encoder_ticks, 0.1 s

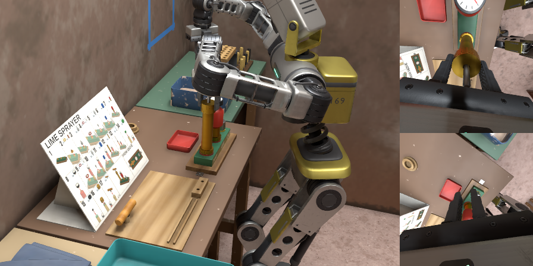R joints 123 78 -99 119 -72 107 109, 333 -335 292, 0 0 -100, -91 -42 0, 18. L joints 105 7 -90 105 105 -88 158, 318 -50 233, 0 0 -100, -87 50 0, 49. Torso joints 396. Base. Camera 444 1630 1021, -5 -88 -47, -100 4 4
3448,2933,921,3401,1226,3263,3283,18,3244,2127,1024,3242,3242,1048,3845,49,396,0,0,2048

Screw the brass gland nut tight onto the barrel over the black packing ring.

3449,2933,922,3401,1227,3264,3284,18,3242,2128,1026,3244,3240,1046,3781,38,395,0,0,2048
